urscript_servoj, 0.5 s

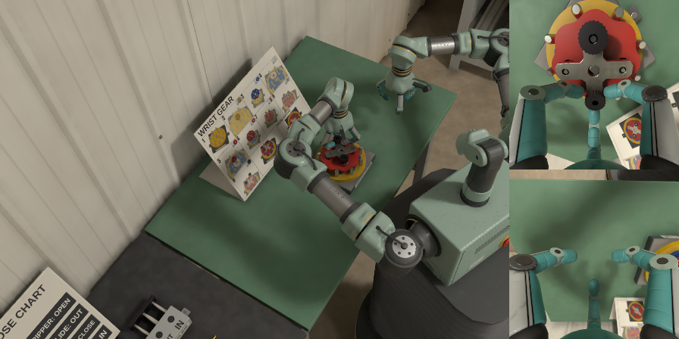R joints 104 40 -94 101 -116 112 122, 500 -201 125, 0 0 -100, 14 99 0, 56, tips 0 -35 137, 31 18 137, -31 18 137. L joints 102 14 -101 87 -108 100 134, 519 27 86, 0 0 -100, -8 100 0, 32, tips 0 24 132, 21 -12 133, -21 -12 132. Torso joints 304. Base. Camera -390 770 1676, 51 -24 -82, -56 -82 -11
servoj([1.8089, 0.6959, -1.6476, 1.7547, -2.0218, 1.9620, 2.1214]) # right
rq_move(155) # right
set_thumb([0.000, -0.035, 0.137]) # right
set_index([0.031, 0.018, 0.137]) # right
set_middle([-0.031, 0.018, 0.137]) # right
servoj([1.7890, 0.2529, -1.7566, 1.5165, -1.8915, 1.7479, 2.3447]) # left
rq_move(197) # left
set_thumb([0.000, 0.024, 0.132]) # left
set_index([0.021, -0.012, 0.133]) # left
set_middle([-0.021, -0.012, 0.132]) # left
set_torso([0.304])
set_base([0.000, 0.000, 0.0000])

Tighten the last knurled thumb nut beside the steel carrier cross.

servoj([1.8092, 0.6965, -1.6472, 1.7562, -2.0218, 1.9621, 2.1223]) # right
rq_move(156) # right
set_thumb([0.000, -0.036, 0.137]) # right
servoj([1.7878, 0.2538, -1.7533, 1.5196, -1.8955, 1.7535, 2.4118]) # left
rq_move(243) # left
set_thumb([0.000, 0.008, 0.124]) # left
set_index([0.001, 0.000, 0.118]) # left
set_middle([0.000, 0.000, 0.118]) # left
set_base([0.000, 0.000, -0.0002])
